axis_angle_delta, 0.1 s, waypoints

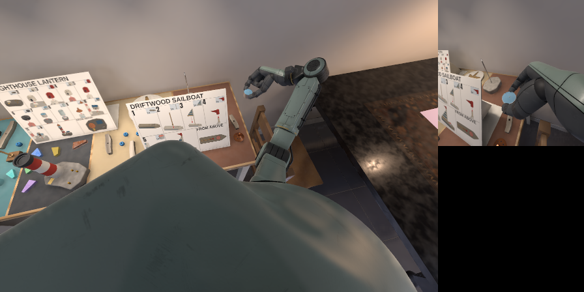R 513 414 240, -66 22 -72, 32 95 0, 19, tips 20 30 149, 20 82 150, 8 54 76, -13 51 68. Base. Head 53 63. Camera 69 50 788, 28 37 -89, 80 -60 0

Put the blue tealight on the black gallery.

position: -0.1 0.1 0.0; rotation: -0.30 0.95 0.09 0.3; gripper: 0.4; thumb: 0.1 1.0 -0.2; index: 0.1 -0.9 -0.2; middle: 0.0 0.0 0.0; ring: 0.0 0.0 0.0
base: -2.5 0.0 -2.0
